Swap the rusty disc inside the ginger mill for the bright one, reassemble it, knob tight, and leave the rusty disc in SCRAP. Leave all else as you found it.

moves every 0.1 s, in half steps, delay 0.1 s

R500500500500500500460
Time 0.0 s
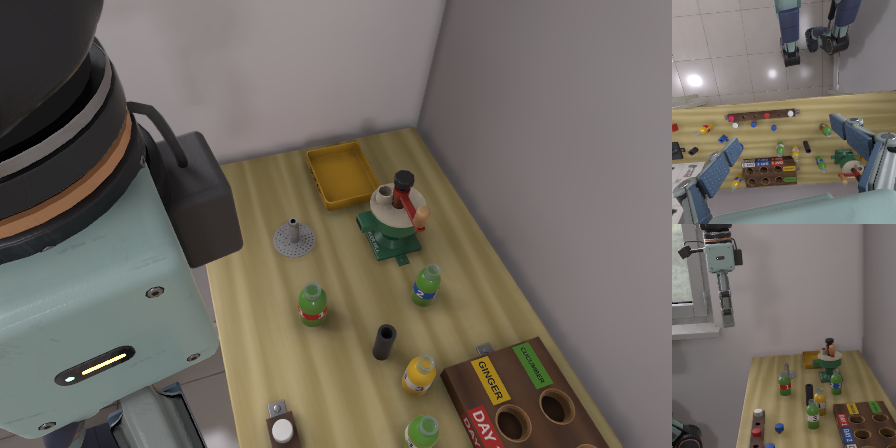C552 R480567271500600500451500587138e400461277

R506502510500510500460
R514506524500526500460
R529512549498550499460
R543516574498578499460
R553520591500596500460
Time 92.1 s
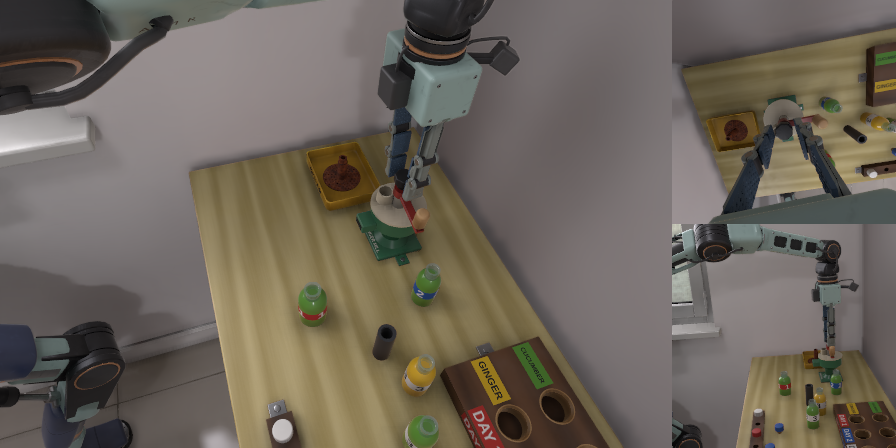C552 R527606354500600500548500412036e464520295

R500500500
hold
R500500500500502500477
R500500500
hold
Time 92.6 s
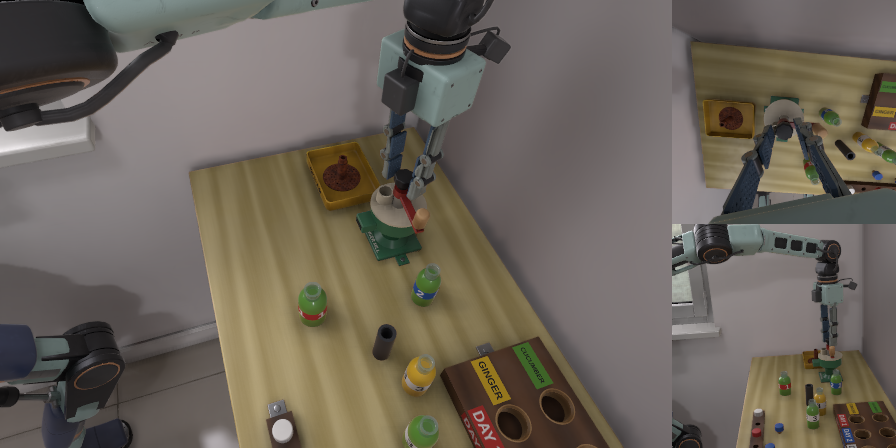C552 R527606354500600500563500422036e464521293

hold
hold
hold
R500500500500504500500
R500500500500528500500
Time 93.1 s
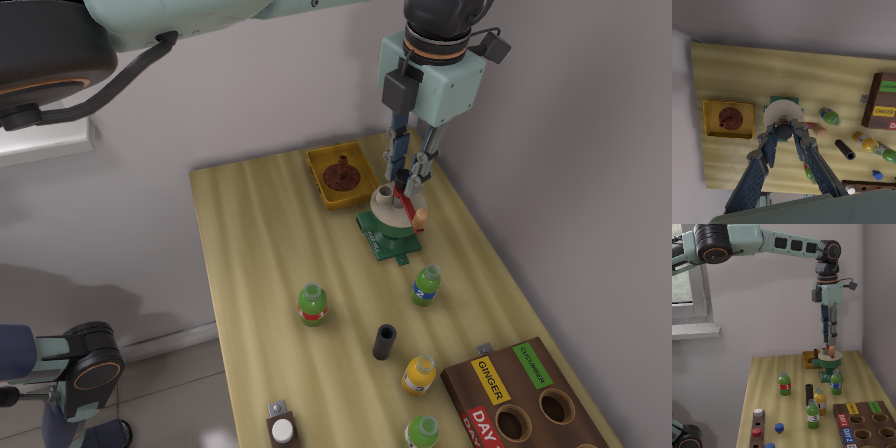C552 R527606354500600500563500422025e464521294

R500500500500558500500
R499500502500582500500
R499500502500596500500
R500500500500604500500
R500500500500604500500e495492509
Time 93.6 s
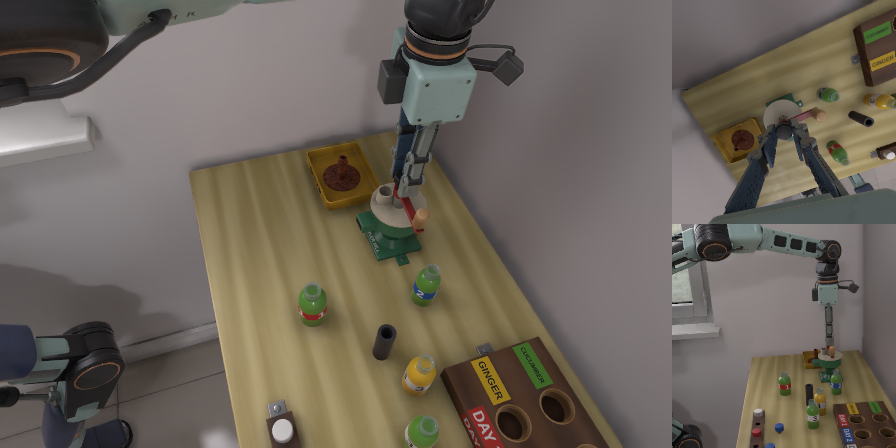C552 R527606354500600500510500401025e463519296

R500500500501606498500
R500500500501606498500
R499500502500606500500
R499500502501604498500e497490510
R499500502499604497500
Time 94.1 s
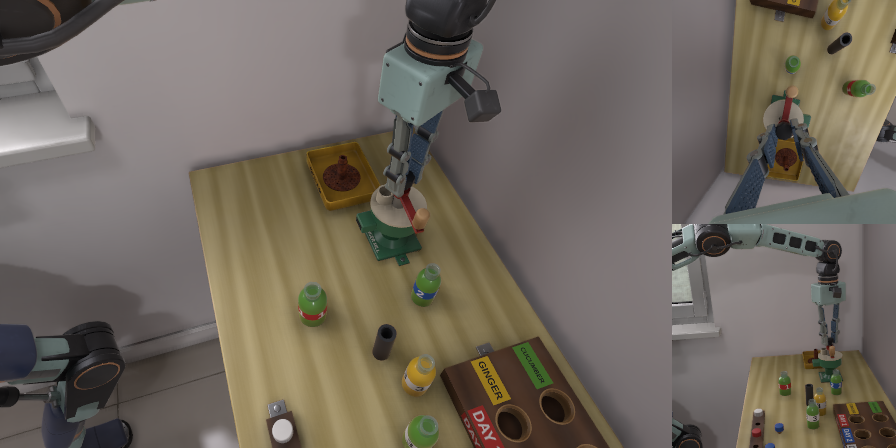C552 R527606354499600500423499437025e462516299

R500500500501606498500
R500500500501606498500
R500500500499604497500
R499500502499604497500
R500500500499604497500e496492511
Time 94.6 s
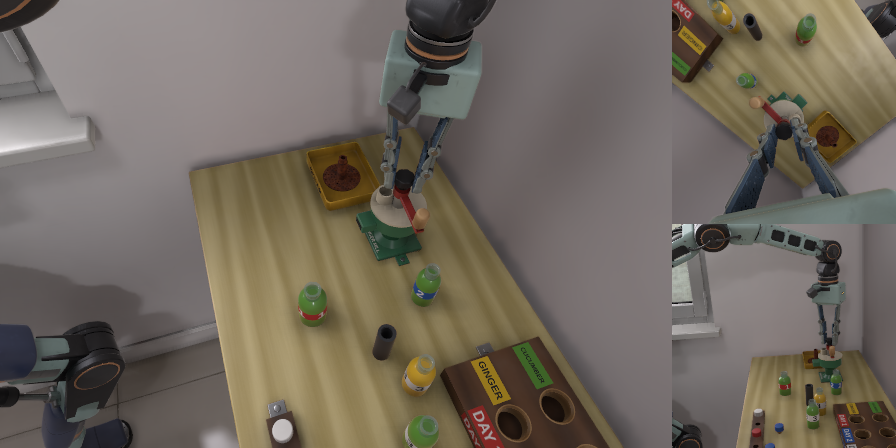C552 R527606354499600500402499519025e460514302

R500500500499606497500
R500500500499604497500
R500500500498604499500
R500500500498604499500
R500500500498606499500
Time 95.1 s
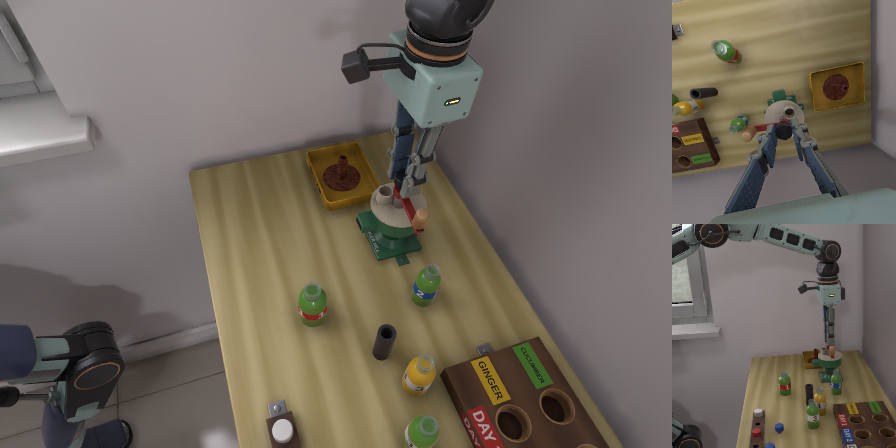C552 R527606354499600501470499595025e458512305

R500500500498604499500
R500500500498604499500
R500500500498606499500
R500500500498606499500e493498517
R500500500498604499500
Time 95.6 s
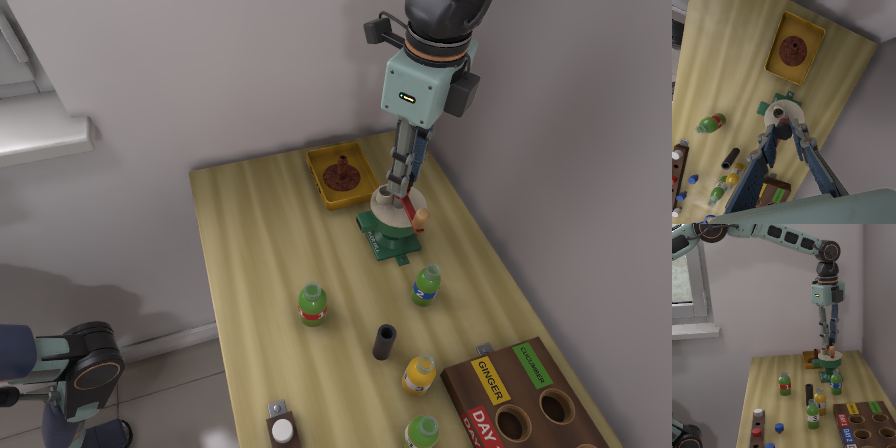C552 R527606354500600501555499583025e455509310

R500500500498604499500
R500500500498606499500
R500500500500606500500
R500500500500604500500
R499500502498604499500
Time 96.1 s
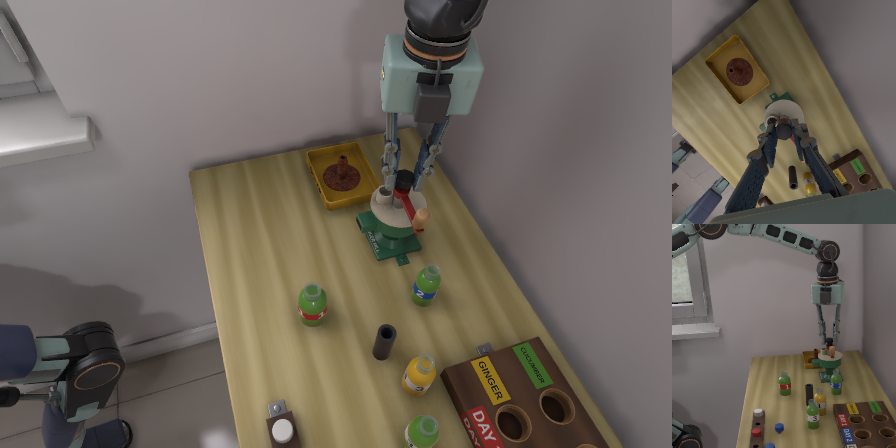C552 R527606354500600501599500490025e453509315

R499500502500602500500
R499500502500590500500
R499500502500572500500
R499500502500542500500
hold
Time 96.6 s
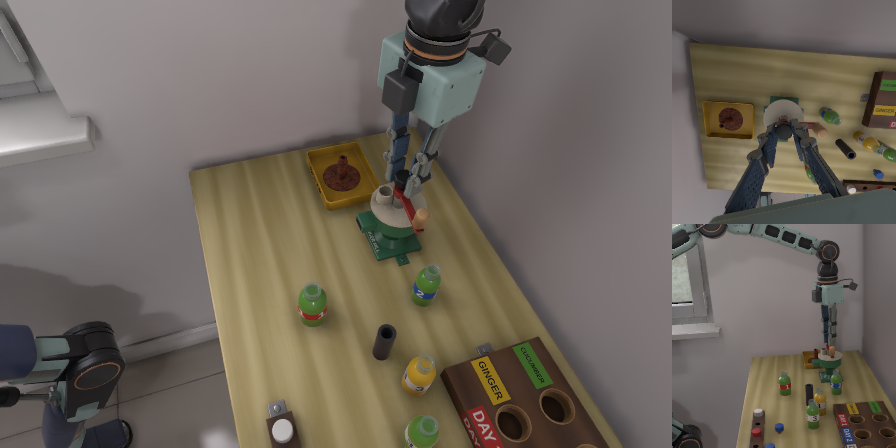C552 R527607354500600500557500418025e451509320

R499500502500502500500
hold
hold
R499500502500498500511
hold
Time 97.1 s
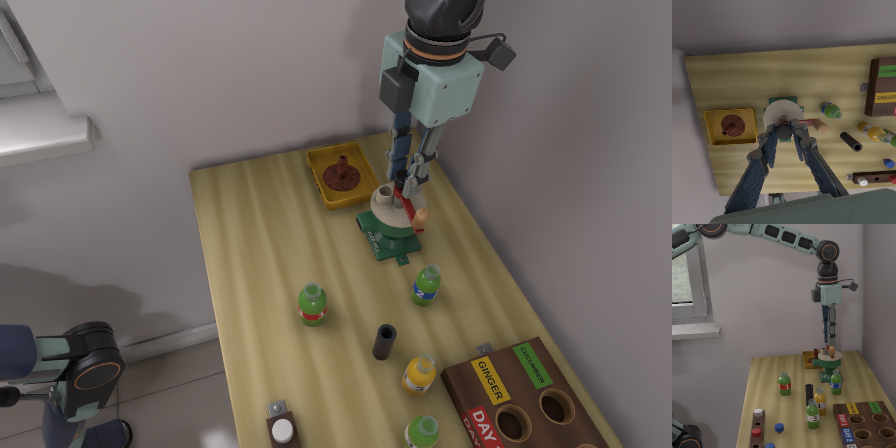C552 R527607354500600500551500414025e450509320

R500500500
hold
R501500498500496500500
R500500500500472500500
R500500500500442500500e507496483
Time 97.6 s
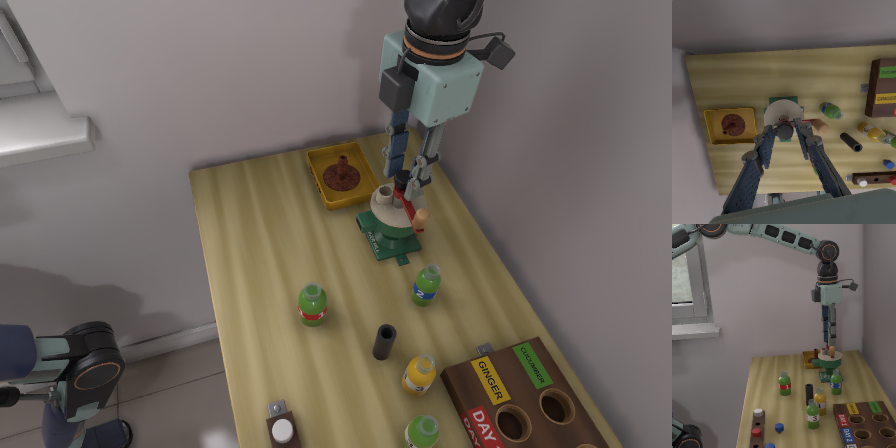C552 R527607354500600500553500415036e450509320

R501500498500418500500
R501500498500402500500
R500500500499396502500
R500500500499396502500
R500500500500396500500
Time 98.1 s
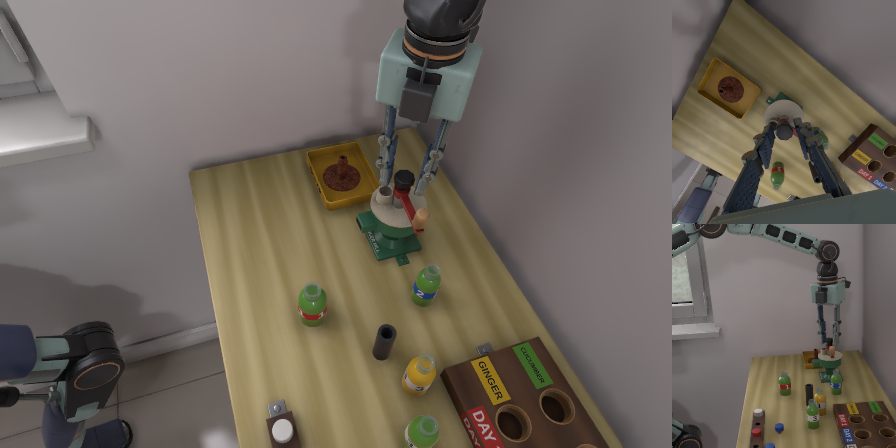C552 R527606354500600500597500475036e453509316

R500500500500394500500
R500500500499394502500
R500502500499396502500e513508478
R500500500500396500500
R501498498500396500500
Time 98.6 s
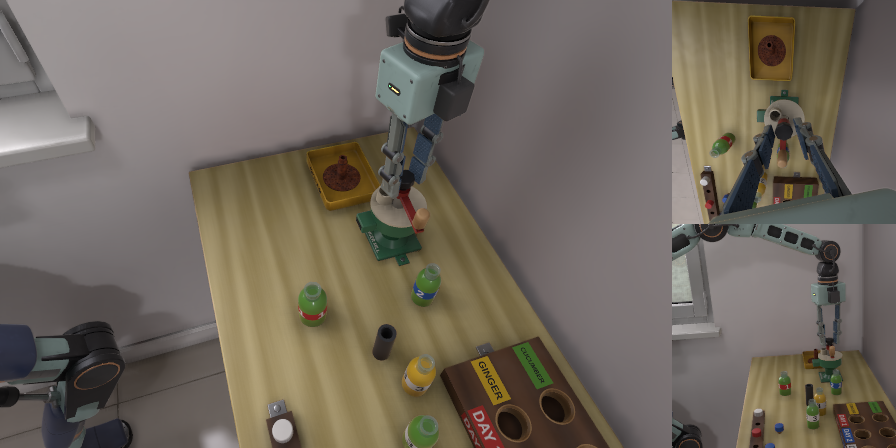C552 R527607354500600500580500559036e455510311

R500498500499396502500
R500502500499396502500
R499500502500396500500
R500500500500396500500
R500500500499396502500
